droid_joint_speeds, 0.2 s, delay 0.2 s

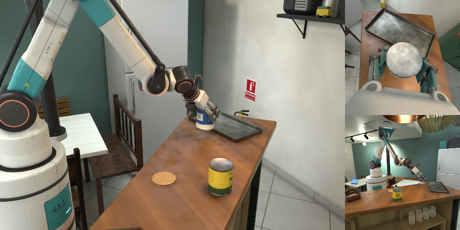R joints -36 31 145 28 56 136, 517 483 115, 22 65 -73, 95 -32 0, 74. Torso joints 441. Camera 787 -704 594, -31 88 -37, 94 33 0

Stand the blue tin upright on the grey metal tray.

[-0.25, 0.27, -0.24, -0.32, -0.19, 0.51, 0.46, 0.000]
